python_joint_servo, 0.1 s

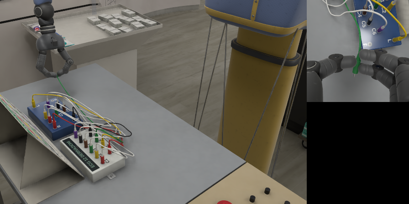R joints 54 73 -71 98 -63 3 131, 677 -526 129, 12 31 -94, 93 -36 0, 3, tips 0 -14 158, 15 11 160, -15 12 160. Torso joints 926. Base. Camera 1382 607 836, -64 -55 -54, -67 75 3
arm.servo_j([0.951, 1.278, -1.232, 1.705, -1.103, 0.049, 2.291])
arm.gripper.move(0.003)
arm.move_thumb(0.000, -0.014, 0.158)
arm.move_index(0.015, 0.011, 0.160)
arm.move_middle(-0.015, 0.012, 0.160)
torso.move(0.926)
base.move(0.000, 0.000, 0.000)

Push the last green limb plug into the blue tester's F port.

arm.servo_j([0.812, 1.365, -1.167, 1.699, -0.779, 0.275, 2.392])
arm.gripper.move(0.000)
arm.move_thumb(0.000, -0.010, 0.157)
arm.move_index(0.015, 0.008, 0.158)
arm.move_middle(-0.015, 0.008, 0.159)
base.move(0.000, 0.000, 0.001)
